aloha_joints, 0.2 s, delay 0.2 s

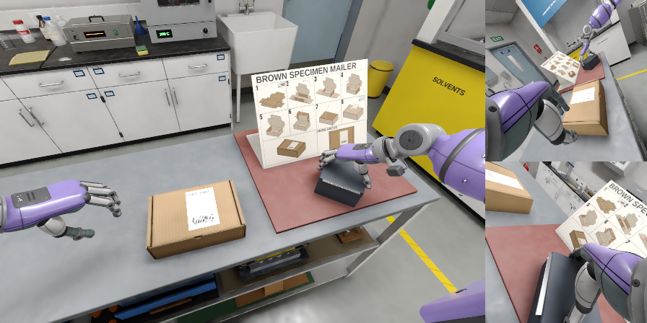R joints 24 73 -17 93 88 -44 -28, 449 -419 74, -1 -1 -100, 89 45 -1, 96, tips -3 -24 114, 24 110 122, 6 113 121, -6 117 117. L joints 69 75 -62 119 103 -37 -36, 424 177 179, 12 -23 -97, -44 86 -26, 42, tips 15 -19 125, 21 -75 126, 4 -75 126, -12 -76 122. Torso joints 471. Base. Head -17 46. Camera 144 -24 560, 67 -21 -72, -30 -96 0
[1.206, 1.316, -1.080, 2.077, 1.800, -0.641, -0.629, 0.44, 0.015, -0.019, 0.125, 0.021, -0.075, 0.126, 0.004, -0.075, 0.126, -0.012, -0.076, 0.122, 0.424, 1.273, -0.299, 1.618, 1.534, -0.768, -0.481, 1.00, -0.003, -0.024, 0.114, 0.024, 0.110, 0.122, 0.006, 0.113, 0.121, -0.006, 0.117, 0.117, 0.471, 0.000, 0.000, 0.000, -0.301, 0.800]

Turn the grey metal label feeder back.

[1.206, 1.315, -1.079, 2.075, 1.801, -0.643, -0.629, 0.44, 0.015, -0.019, 0.125, 0.021, -0.076, 0.126, 0.004, -0.076, 0.126, -0.013, -0.076, 0.122, 0.345, 1.281, -0.282, 1.795, 0.939, -0.753, 0.459, 1.00, 0.024, -0.018, 0.119, 0.018, 0.099, 0.124, 0.003, 0.108, 0.122, -0.017, 0.102, 0.122, 0.470, 0.000, 0.000, 0.000, -0.300, 0.800]
